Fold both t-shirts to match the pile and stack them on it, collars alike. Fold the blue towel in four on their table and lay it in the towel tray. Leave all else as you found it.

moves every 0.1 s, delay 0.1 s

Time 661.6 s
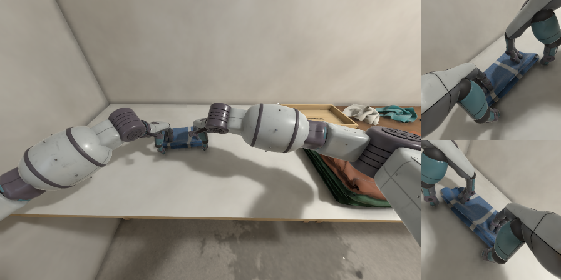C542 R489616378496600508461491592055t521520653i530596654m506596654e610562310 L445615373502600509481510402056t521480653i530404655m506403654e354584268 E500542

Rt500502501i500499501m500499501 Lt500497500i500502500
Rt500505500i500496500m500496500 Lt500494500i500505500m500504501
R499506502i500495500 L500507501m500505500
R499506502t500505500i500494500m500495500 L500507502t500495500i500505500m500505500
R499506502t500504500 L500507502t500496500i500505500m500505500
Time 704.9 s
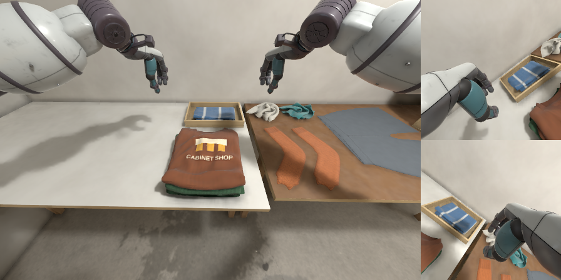C542 R557551392498599514488486598040t521528653i530588655m506588655e645528284 L447551394502599514484514402041t521473653i529412655m506411655e357531289 E500542

hold
hold
hold
R500500499t500496500i500504500m500504500 L500500499t500504500i500496500m500496499
R500500498t500493500i500508500m500508500 L500499497t500507500i500492500m500493499
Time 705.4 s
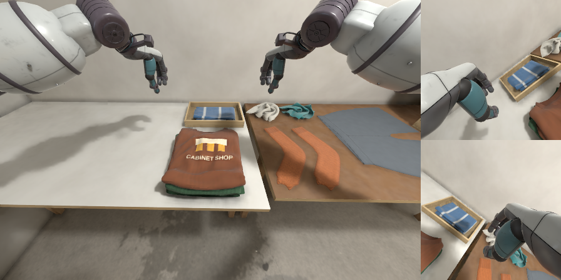C542 R557551392498599514488486598040t521528653i530588655m506588655e645528283 L447551394502599514484514402041t521473653i529412655m506411655e357531289 E500542

R500499495t500490500i500510500m500511500 L500498495t500510500i500490500m500490500
R500498493t500489500i500511500m500511500 L500498493t500511500i500489500m500489500
R500497491t500488500i500511500m500511500 L500498491t500512500i500489500m500489500
R500497490t500488500i500511500m500511500 L500497490t500512500i500489500m500489500
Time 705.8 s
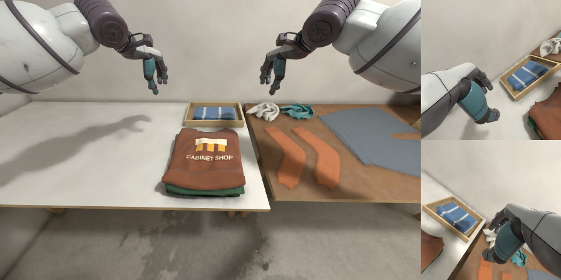C542 R557551390498599514488486598064t521516653i530600655m506601655e647528282 L447551392502599514484514402064t521484653i530400655m506399654e356531287 E500542

R499497489t500488500i500511500m500511500 L499497490t500512500i500489500m500489500
R500497489t500489500i500511500m500511500 L499497490t500511500i500489500m500489500
R500497490t500489500i500511500m500511500 L500497489t500511500i500489500m500489500
R500497489t500489500i500511500m500511500 L500496489t500511500i500489500m500489500
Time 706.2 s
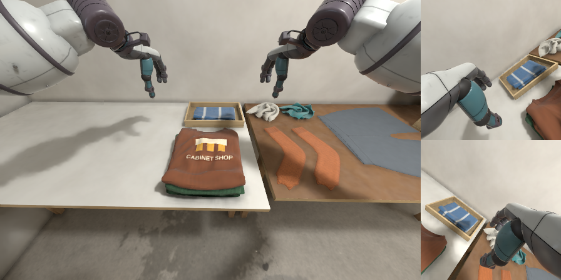C542 R557549386498599514488486598089t521503653i530613655m506613655e648528281 L447550388502599514484514402089t521497653i530387655m506387654e354530286 E500542

R500497489t500489500i500511500m500511500 L500496490t500511500i500491500m500489500
R500497490t500490499m500510500 L500497490t500510499m500490500
R499497490i500505499 L500497489i500494499
R500497490 L499497489
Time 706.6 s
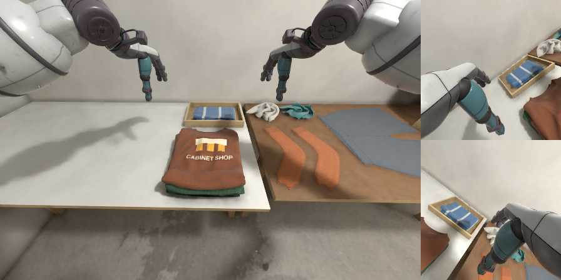C542 R557548381498599514488486598119t521488652i530627654m506628655e649527278 L447548383502599514484514402119t521512652i530374655m505372655e352530283 E500542

R500497489 L500497489
R500497489e503495494 L500497490e496496495
R500498491 L500497491e496496495
R500498492 L500498492e497497496
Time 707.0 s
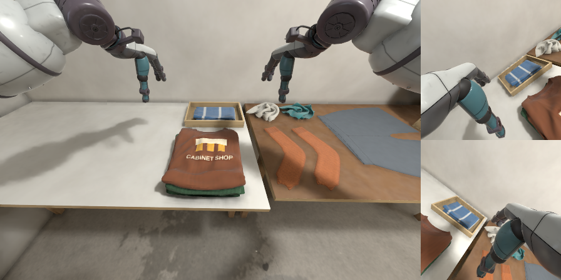C542 R557547377498599514488486598119t521487652i530629654m506630655e651527276 L447547379502599514484514402119t521514652i530372654m505370655e351530282 E500542

R499499494 L500499494
R500497497 L499498497
hold
hold
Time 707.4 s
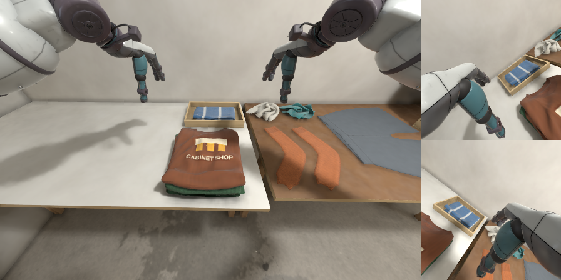C542 R557546374498599514488486598119t521487652i530629654m506630655e652526275 L447546376502599514484514402119t521514652i530372654m505370655e350528280 E500542

hold
hold
hold
hold
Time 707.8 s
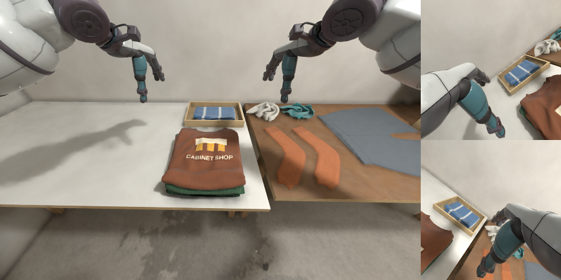C542 R557546374498599514488486598119t521487652i530629654m506630655e652526275 L447546376502599514484514402119t521514652i530372654m505370655e350528280 E500542

hold
hold
hold
hold
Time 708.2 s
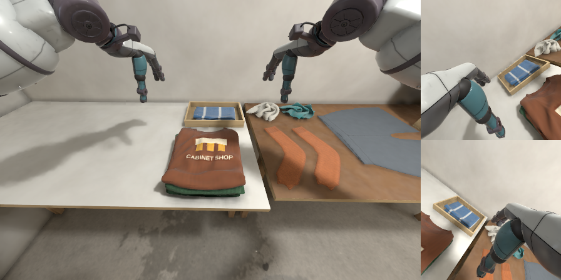C542 R557546374498599514488486598119t521487652i530629654m506630655e652526275 L447546376502599514484514402119t521514652i530372654m505370655e350528280 E500542

done
